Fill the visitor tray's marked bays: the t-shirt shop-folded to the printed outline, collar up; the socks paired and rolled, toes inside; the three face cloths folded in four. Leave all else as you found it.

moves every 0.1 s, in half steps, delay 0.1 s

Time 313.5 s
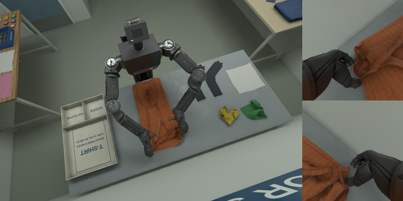C570 R483789249502600494522494403040t513513605i517565605m503566605r489566602l477568592e422717319 L545790292500600500450500587050t513492604i518429605m504429605r490429602l477428592e569710369

R500500502
hold
Rt500500499
hold
R502500504 L496498500
R509502505 L492498499
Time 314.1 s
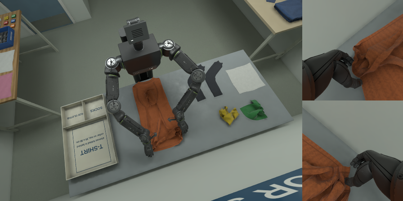C570 R483790249502600494522494403040t513513604i517565605m503566605r489566602l477568592e423718319 L545791292500600500450500587050t513492604i518429605m504429605r490429602l477428592e569711369

R511504507 L490500497
R513504507t500500501 L490500497
R509502507
hold
hold
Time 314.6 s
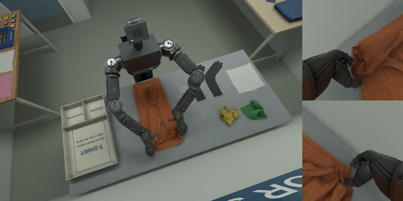C570 R486791250502600494522494403040t513513605i517565605m503566605r489566602l477568592e425719319 L543792291500600500450500587050t513492604i518429605m504429605r490429602l477428592e568711368

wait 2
Rt500503500i500497500m500497500r500497500l500497500 Lt500496500i500504500m500503500r500503500l500502500
Rt500506500i500495500m500495500r500495500l500495500 Lt500494500i500506500m500505500r500505500l500505500
Ri500495500m500495500r500495500l500495500
Rt500506500i500495500m500495500r500495500l500495500 Lt500495500i500505500m500505500r500505500l500504500
Rt500506500i500495500m500495500r500495500l500495500 Lt500496500i500505500m500505500r500505500l500504500
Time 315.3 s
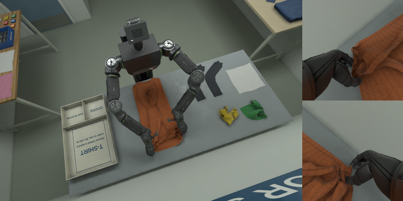C570 R486791250502600494522494403032t513517605i517561605m503562605r489562602l477563592e425719319 L543792291500600500450500587041t513487604i518434605m504433605r490433602l477432592e568711368

Rt500506500i500495500m500495500r500495500l500495500 Lt500496500m500505500r500505500l500504500
Rt500506500i500495500m500495500r500495500l500495500 Li500504500m500505500r500505500l500504500
Rt500506499i500495500m500495500r500495500l500495500 Lt500497500i500504500m500505500r500505500l500504500
Rt500506499i500495500m500495500r500495500l500495500 Lt500497500i500504500m500505500r500505500l500504500
Rt500506500i500494500m500495500r500494500l500495500 Lt500496500i500504500m500505500r500505500l500504500
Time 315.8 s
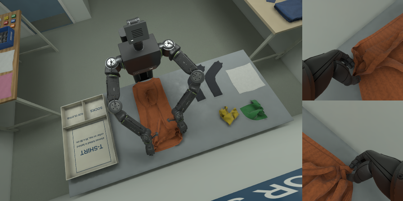C570 R486791250502600494522494403016t512525605i517554605m503554605r489555602l477556592e425719319 L543792291500600500450500587030t513483604i518440605m504440605r490441602l477438592e568711368

Rt500504500i500494500m500495500r500494500l500495500 Li500504500m500505500r500505500l500505500
Rt500504500i500494500m500495500r500494500l500495500 Lt500496500i500504500m500505500r500505500l500505500
Rt500505500i500494500m500495500r500494500l500495500 Lt500496500i500504500m500505500r500505500l500505500
Rt500505500i500494500m500495500r500494500l500495500 Li500504500m500505500r500505500l500505500
Rt501506500i500493499m500494500r500494500l500495500 Lt499496500i500504500m500505500r500505500l500506500
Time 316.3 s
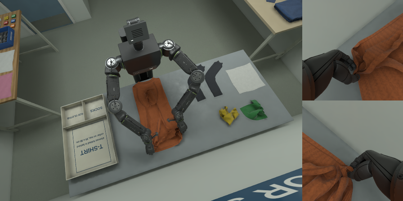C570 R486791250502600494522494403004t512531605i517547606m503548605r489547602l476549592e425719319 L543792291500600500450500587019t513478604i518446605m504447605r490447602l477444592e568711368

Rt501507499i500492497m500494499r500494500l501495500 Lt499496500i500504500m500505500r500505500l500506500
Ri500493498m500493499l501495500 Lt500496500i500504500m500505500r500505500l500506500
Rt501514495i499491497m501497498 Lt500496500i500504500m500505500r500505500l500506500
Rt504530485i498482492m501494496 Lt500495500i500505500m500505500r500505500l500506500
Rt507543473i496474486m501491494l500499500 Lt500495500i500505500m500505500r500505500l500506500
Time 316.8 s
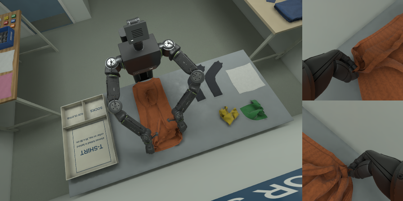C570 R486791250502600494522494403000t512532606i518545606m503539605r489538603l477541592e425719319 L543792291500600500450500587006t513472604i518452605m504455605r490456602l476453592e568711368

Rt508545469i497471484m501491494 Lt500495500i500505500m500505500r500505500l501505500
Lt500494500i500506500
Rt508542470 Lt500493499i500507498
Lt500491499m500503499
Lt501486495i499507497m500505497
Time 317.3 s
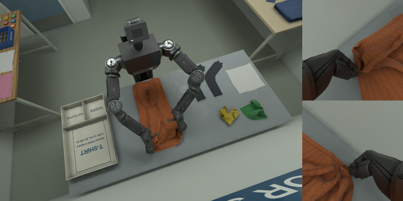C570 R486791250502600494522494403000t512537604i519546607m504536602r489538603l477540592e425719319 L543792291500600500450500587000t512470606i518457606m503459607r490462602l477460592e568711368

Lt504469486i498514494m501510495
Lt507456472i497522487m502514491
Lt508454469i497524486
hold
hold
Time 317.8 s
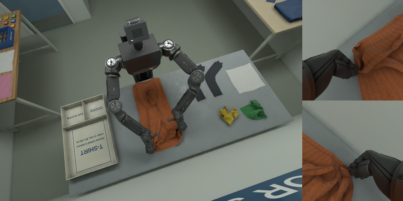C570 R486791250502600494522494403000t512537604i519546607m504536602r489538603l477540592e425719319 L543792291500600500450500587000t512467605i518459605m503462605r490462602l477460592e568711368

Lm502512492
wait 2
R498494502 L502492500
R496488500498500500500 L504486500498500498500
R494480499 L510478497498502498500e504484504
R492474499496500498500 L514474497496504498500e504480502
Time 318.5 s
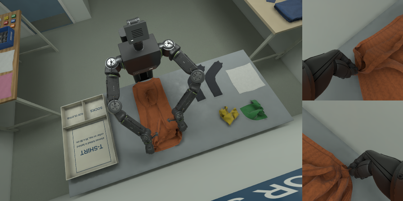C570 R486790250502600493522493403000t512537604i519546607m504536602r489538603l477540592e424719319 L544790291500600500450500587000t513464605i518459605m503462605r490462602l477460592e568711368

R492472499496498498500 L518472494496504498500e509482507
R490472497496498498500 L521472492496504498500
R488478497496498498500 L523476492496504498500
R485484495 L527482489496504498500
R485488495498498500500 L529486489496506498500
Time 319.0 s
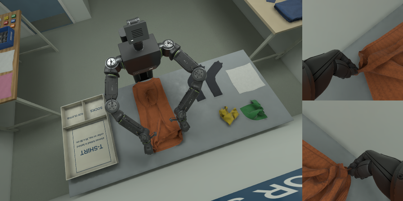C570 R484785249503600491523490403000t512537604i519546607m504536602r489538603l477540592e421716319 L548785289501600497453503588000t513464605i518459605m503462605r490462602l477460592e570707370

R483488494498496500500 L533488489496506496500
R483490496 L535490489496506496500
R482490496496498498500 L537492486494506499500
R481492494496498498500 L537492484494506499500
R481494494 L537494484494506499500
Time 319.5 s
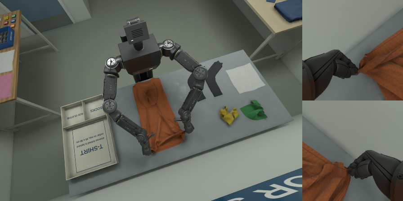C570 R480783247503599489525488404000t512537604i519546607m504536602r489538603l477540592e417715318 L556783285503600494457507590000t513464605i518459605m503462605r490462602l477460592e572707372

R481496494498498500500 L534494483496506496500
R481496494498498500500 L530496483496506496500
R481498494498496498500 L526500481494508497500
R481502492496496498500 L524502480494508499500e491508493
R479508492 L524506478492508499500e487508487
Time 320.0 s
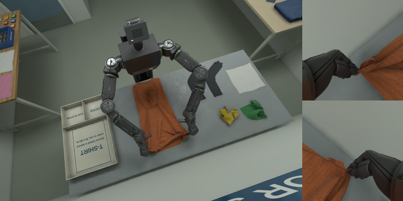C570 R476782245504599487527486405000t512537604i519546607m504536602r489538603l477540592e414714319 L563782281504599490462511592000t513464605i518459605m503462605r490462602l477460592e573708373

R479510490496498500500 L524508476492508497500e485514485
R481512490496496500500 L522512476492508497500
R483512492 L518512476494508497500
R485510493498498498500 L514510481494506499500
R490508497498498498500 L511508487496504498500
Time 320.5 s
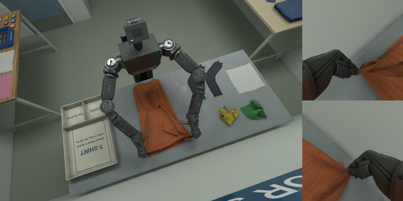C570 R472785242504599485529484406000t512537604i519546607m504536602r489538603l477540592e412716319 L568785275505599485468516593000t513464605i518459605m503462605r490462602l477460592e571710370

R494504499 L505504493
hold
hold
hold
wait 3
R498502502502500500500 L500502502502500500500
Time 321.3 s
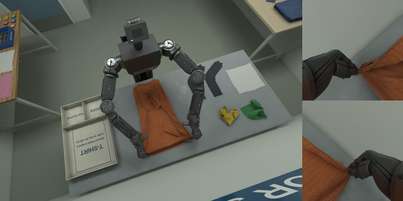C570 R471786241505599484530483406000t512537604i519546607m504536602r489538603l477540592e412717319 L569786273506598484469517594000t513464605i518459605m503462605r490462602l477460592e569712369

R500506500504500502500 L502506500504500502500
R500512498506500501500 L502512498506500501500
R500514498508500503500 L504514496508500503500
R498518496510500503500 L504518496510500503500
R498518496511500505500e538510500 L506518495510502503500
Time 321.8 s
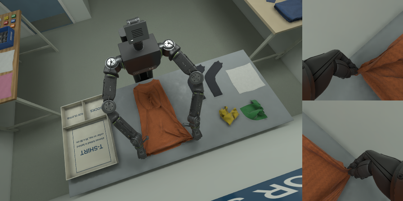C570 R471788240504599488530487406000t512537604i519546607m504536602r489538603l477540592e414718319 L570788273504599488469513594000t513464604i518459605m503462605r490462602l477460592e567713368

R498518496510500503500e540510500 L504518496510502503500
R500516498510500503500e538514502 L506516497508500503500
R500512498508500503500 L504512498508500503500
R500510500 L502510500
R500504502504500502500 L500504502504500502500
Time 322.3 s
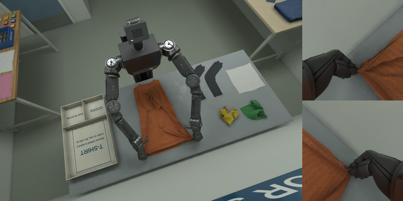C570 R471792239501600496531496405000t512537604i519546607m504536602r489538603l477540592e421720319 L571792271501600495469505595000t513464604i518459605m503461605r490462602l477460592e562718365

L498502504
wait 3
R498500504
hold
hold
Rt507538474i496473486m501495497r500502500l499501500 Lt506463475i497522487m501511493r499498500l499498500
Rt504518490i498489496m500506501r499510501l498506501 Lt503480489i499506497m500498498r499490501l497491501
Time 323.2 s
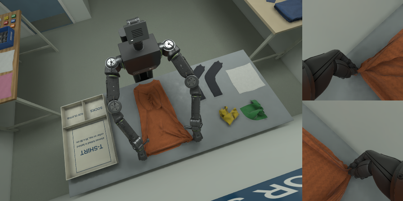C570 R471793239501600498531497405000t511538604i519546607m503536602r489538603l477540592e423721320 L571793271501600497469503595000t513464604i518459605m503461605r490462602l477460592e560720364

Rt501490499i499508499m499520503r498520501l498521501 Lt500507499i501488500m500483500r499481501l498481501
Rt501478500i499515499m499524503r500518500l500523500 Lt500521501i500481501m500481501r500481500l500476500
Rt502474501i499518499m500517502r500515499 Lt499524500i499478499m501483499r501488499l502483499
Rt501481501i499513498m501515501r502508499l502507499 Lt500521500i498486499m500487499r501491499l503494499
Rt500493500i500504499m501506500r501505499l501503499 Lt500507500i499495499m500494500l501498499
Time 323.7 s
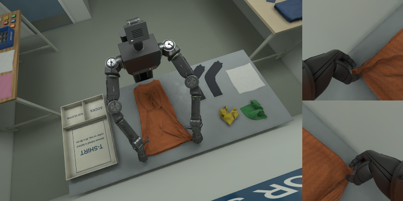C570 R471793239501600498531498405030t513518604i518562606m503559605r489559603l476563592e423721320 L571793271501600497469503595029t513482604i518439606m504442605r489442602l476436592e560720364

Rt499500500m501503500 Lt500500501i500501500
Rt500502500i500498500m500499500 L498498504t500497500
Lt500498500
hold
hold
hold
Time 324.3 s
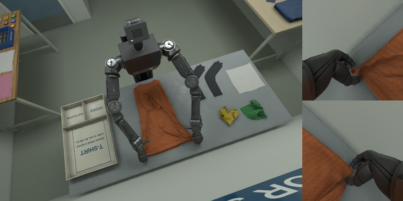C570 R471793239501600498531497405034t513516604i517563605m503563605r489563602l476565592e423721320 L571793271501600497469503595034t513484604i518438605m503437606r490437602l477435592e560720364

hold
L497496506
R499496506
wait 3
R496486504 L501484508500502500500
R494472505500498500500 L501472508500504500500
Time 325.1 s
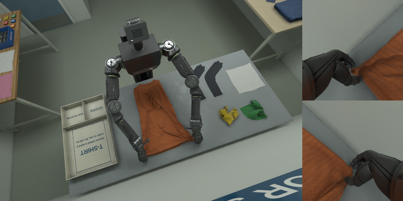C570 R471793239501600498531497405034t513516604i517563605m503563605r489563602l476565592e423721320 L571793271501600497469503595034t513484604i518438605m503437606r490437602l477435592e560720364

R492456505498496500500 L503456512500506500500
R491446507498492500500 L503446512500508500500e523464510
R489444509500488500500 L506444516500512500500e527464513
R487448511502480500500 L504448516500518500500e525468514
R485454514502472500500 L502456520502526500500e528482521
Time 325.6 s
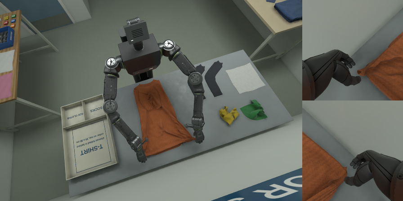C570 R470785240501600497534497406034t513516604i517563605m503563605r489563602l476565592e417715319 L572785273501600497474503596034t513484604i518438605m503437606r490437602l477435592e566713367

R483460516502466500500 L502460522502532500500e528490521
R484464518502464500500 L501464526502536500500
R484466522502462500500 L499466528502538500500
R484470526502462502500 L499470532502540500500
R483474528502460502500 L497474532502540502500
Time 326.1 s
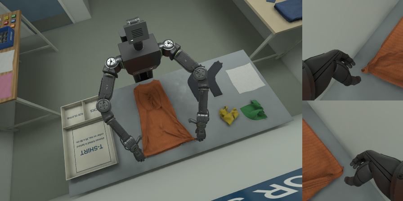C570 R467777242501600498554498416034t513516604i517563605m503563605r489563602l476565592e408712319 L572777276501600498494502600034t513484604i518438605m503437606r490437602l477435592e573709373

R483482530502464502500 L497480534502538502500
R483486530502466500500 L497486532502534500500
R486492525502472500500 L495492529502528500500
R488494521502478500500 L496496522502520500500
L495496515502512500500
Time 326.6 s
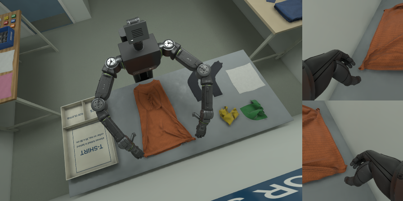C570 R463772248500600500576500435034t513516604i517563605m503563605r489563602l476565592e400713321 L572772283500600499524501597034t513484604i518438605m503437606r490437602l477435592e578710378

hold
L498498504
R498498504500500500500
hold
hold
hold
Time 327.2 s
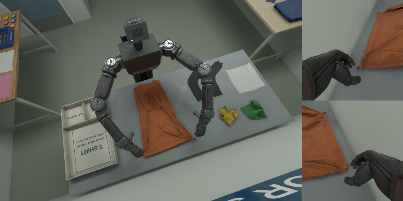C570 R462772250500600501580500439034t513516604i517563605m503563605r489563602l476565592e399713321 L572772285500600500529500596034t513484604i518438605m503437606r490437602l477435592e579711379

hold
R500500502
L500500502
hold
hold
L498498502
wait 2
R498498504 L498498504
R499498508 L497498508 B502500500
R497498514 L495498515 B506500500
R496500518 L496498520 B509500499
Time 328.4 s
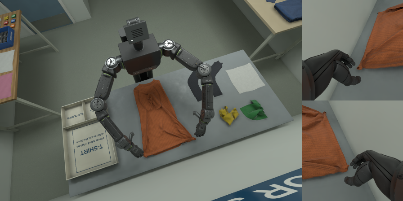C570 R462772250500600501580500439034t513516604i517563605m503563605r489563602l476565592e399713321 L572772285500600500529500596034t513484604i518438605m503437606r490437602l477435592e579711379

R494502523 L494500525 B511500499
R493500529e477488506 L493500531 B512500499
R491496535 L492498537 B514500499
R492496537500498500500 L492498539e519488526 B515500499
R492498537 L490498539e516482523 B515500499
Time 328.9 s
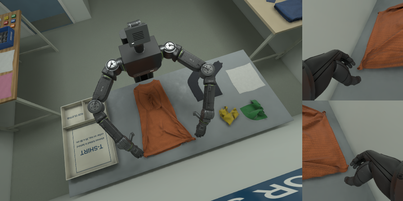C570 R462772249500600500579500439034t513516604i517563605m503563605r489563602l476565592e395711317 L572772284501600500529500596034t513484604i518438605m503437606r490437602l477435592e585709378

R493498535 L490498537e517488526 B514500499
R493498535 L492498537500498502500e517490526 B513500498
R493500533 L491498533 B512500499
R495498527 L493498529 B510500499
R494496521 L494498523 B508500499
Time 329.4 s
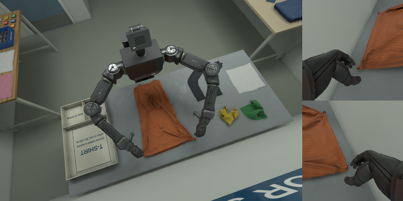C570 R462773249500600500579500439034t513516604i517563605m503563605r489563602l476565592e391710313 L572772284500600500529500596034t513484604i518438605m503437606r490437602l477435592e591706377

R496498517 L496498517 B505500499
R497498510
hold
L498498504
hold
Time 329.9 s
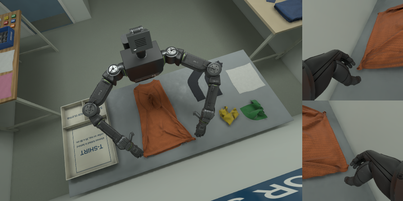C570 R462772250500600500579500439034t513516604i517563605m503563605r489563602l476565592e389710312 L571772285500600500529500596034t513484604i518438605m503437606r490437602l477435592e593706377

hold
hold
hold
hold
R502500502500494500500t500501500m500499500r500499500l501499500 L496500500500504500500t500499500m500501500r500503500l500503500
R506504499500488500500t500507499i500497500m500498499 L492504497500510500500t500490498i500504499m500503499
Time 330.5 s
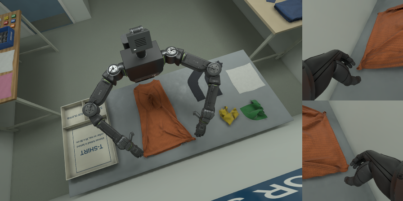C570 R462772250500600501579500439034t513516604i517563605m503563605r489563602l476565592e389710312 L571772285500600500529500596034t513484604i518438605m503437606r490437602l477435592e593706377

R510508497500480500500t500502500i500499500m500499500 L487508491500518500500t500498500i500502500m500503500r500502500l500502500
R512512495500474500500t500507499i500497500m500498499 L483512490500524500500t500492499i500504500m500503499
R514514495500468500500t500497500i500501500m500501500 L481514488500528500500t501484496i500509499m500506499
R516516494498466498500 L479518488500530500500t500499500i500501500m500501500
R516520496498464498500t500496501 L479520488500532500500t500506501i500498500m500499500
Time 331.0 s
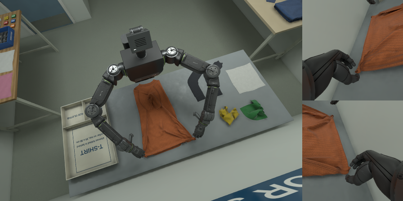C570 R464774249500600501588501452027t513521604i517560605m503561605r489562602l477564592e393713310 L569774283500600500542500591020t513475603i518443605m503442605r490440602l477438592e591709374

R516524498500464500500 L481522488498534500500i500495501m500497501
R514524499500462500500 L483524490498534500500
R512526499500462500500 L485526491498534500500
R510526499498462500500 L485528493500532500500
R508528499498464500500 L487528495500532500500
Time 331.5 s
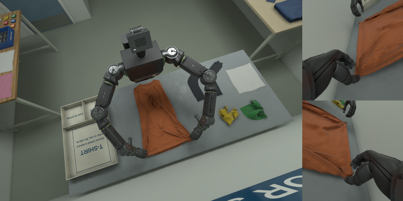C570 R467780247500600501598500478032t513517605i517562605m503562605r489562602l477564592e401720308 L565780280500600500563500578027t513480604i518440605m503440605r490440602l477438592e587716368

R506528501498468500500 L490530497500528498500
R506532503500474500500 L490532499500524498500
R504534504500480500500 L492534499500516500500
R505536506500484500500 L492536501500512500500
R502534504498488500500 L494536501500508500500
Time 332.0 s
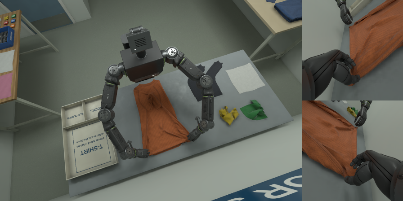C570 R469787247500600500600500501032t513517605i517562605m503562605r489562602l477564592e411725307 L563787278500600500578500563027t513480604i518440605m503440605r490440602l477438592e581723363

R503534506498490500500 L494534503500506498500
R502528504500492500500 L496530502500506500500
R500522504500494500500 L498524502
R500514504500496500500
hold
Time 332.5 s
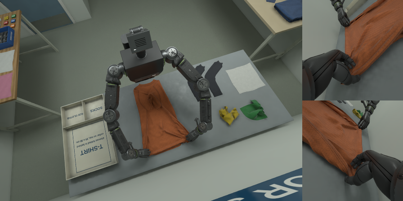C570 R470794247500600500600500509032t513517605i517562605m503562605r489562602l477564592e417729307 L562794278500600500581500559027t513480604i518440605m503440605r490440602l477438592e577727360

Rm500500501 L500504502500500498500
Ri500499501 L500504502e495496492
Rm500500501
Ri501500501
Ri501500500
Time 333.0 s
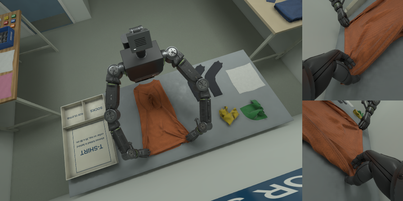C570 R470794247501600500599499510032t513517605i517561605m503561605r489562602l477564592e418730307 L562794278500600500581500559027t513480604i518440605m503441605r490440602l477438592e576727359

Rt500503500i501496500m500497500r500498500l500497500 Lt500498500i500503500m500502500r500503500l500503500
R500504504t500506500i500494500m500495500r500495500l500495500 L498504502t500496500i500505500m500505500r500505500l500505500
R502504504m500495500l500495500 L498504500l500505500
R502504504t500505500i500494500m500495500r500496500l500495500 L496504500t500496500i500505500m500505500r500505500l500505500
R504504502t500505500i500494500m500495500r500496500l500495500 L496504498t500496500i500505500m500505500r500505500l500505500
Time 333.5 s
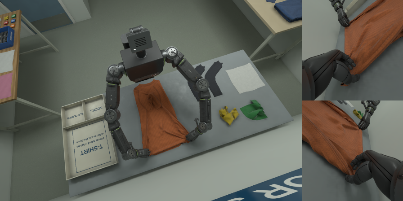C570 R470794247501600500599499510023t513522605i518557606m503557605r489558602l477560592e418730307 L562794278500600500581500559021t513478604i518444605m503445605r490444602l476442592e576727359

R504504502i500494500m500495500r500496500l500495500 Li500505500r500505500l500505500
Rt500505500i500493500m500495500r500496500l500495500 L498504498t500496500i500505500m500504500r500505500l501505500
R502504504t500505500i500493500m500495500r500496500l500495500 L498504500t500496500i500505500m500504500r500505500l501505500
R502504504t500505499i500493499m500495500r500496500l500495500 L496504498t500496500i500505500m500504500r500505500l500505500
R504504504t500506499i500493499m500495500r500496500l500495500 Lt500496500i500506500m500504500r500505500l500505500
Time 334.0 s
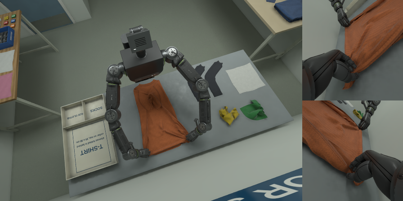C570 R471794247501600500599499510011t513527605i518550606m503551605r490553602l477553592e420730307 L561794277500600500581500559012t513474604i518449605m504450605r490450602l477449592e575727358

R504504504t500506500i500493499m500495500r500495500l500495500 L496504500t500495500i500506500m500504500r500505500l500505500
R504504504m500495500r500495500l500495500 L498504500t500495500i500506500m500504501r500505500l500505500
Rt500506500i500494499m500495500r500495500l500495500 L496506500t500494499i500507498m500505500r500505500l500506500
R502504504t500503499m500494500r500495500l500495500 L498506500t500492499i500507498m500505500r500505500
Rm500496500r500495500l500495500 Lt500496499m500506499
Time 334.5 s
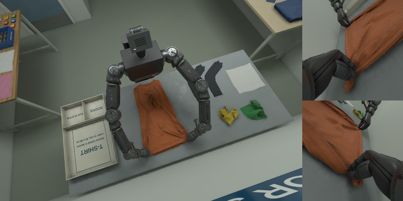C570 R473794248501600500600499510002t512529606i518543606m503545606r489546602l477546592e420730307 L560794277500600500581500559003t512471605i518455606m504456606r490457603l477456592e575727358

Rt502523492i498490496m501495497r500494500 Lt502480493i499510496m500504498
Rt505539480i497483491m501492494 Lt505464481i497519490m501509494
Rt508548468i496476486m501489492 Lt507454469i495525484m501512492
Rt508546469 Li495525485
Lt507455470
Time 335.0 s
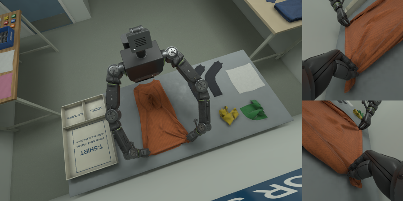C570 R473794248501600500599499510000t512532605i518542605m503544605r489539602l476540592e420730307 L560794276500600500581500559000t513470605i519459605m505459605r489461603l477460592e574727358

hold
hold
Li496526484
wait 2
R500498502
R500490504
R502480504e493484495
R507470505
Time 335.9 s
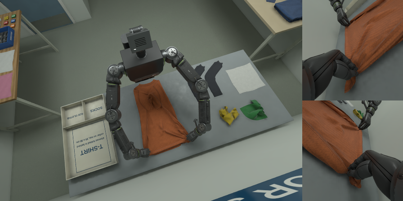C570 R473794248500600500599500510000t513532605i518542606m504544605r489538602l476540592e420730307 L560794276500600500581500559000t513469605i518458605m504458605r490461603l477460592e574727358

R511466505
R515466507
R517470508500500502500
R521472508500500504500
R527474509499500508500
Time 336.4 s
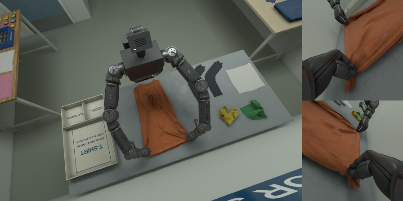C570 R475787249500600500600500510000t513532605i518542606m504544605r489538602l476540592e417726306 L560794276500600500581500559000t513469605i518458605m504458605r490461603l477460592e575727358

R533476511499500508500
R537480512499500508500
R540486514501500508500
R540490514499500508500
R539494512499500510500
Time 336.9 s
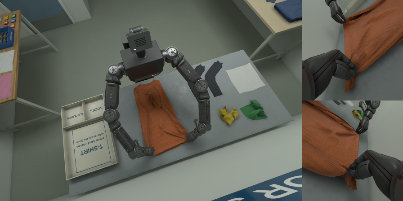C570 R482783251494600499599506510000t513532605i518542606m504544605r489538602l476540592e420722305 L560794276500600500581500559000t513469605i518458605m504458605r490461603l477460592e575727358

R539502512499500510500
R539508512499500510500
R538512514499500510500
R537512512499500510500
R533516511499500508500
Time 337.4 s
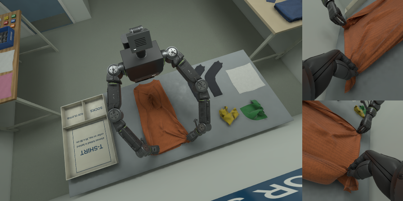C570 R491783253486599499599514510000t513532605i518542606m504544605r489538602l476540592e428721305 L560794276500600500581500559000t513469605i518458605m504458605r490461603l477460592e575727358

R529518509499500506500
R525522510499500506500
R521524508499500506500
R517524506
R511520505
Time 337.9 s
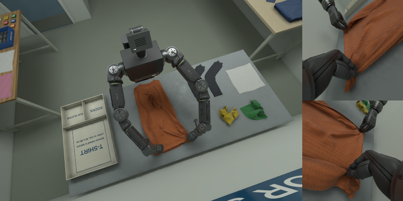C570 R497788255481598498598519510000t513533605i518542606m504544605r489538602l476540592e437723306 L560794276500600500581500559000t513469605i518458605m504458605r490461603l477460592e575727358

R507512505
hold
hold
hold
hold
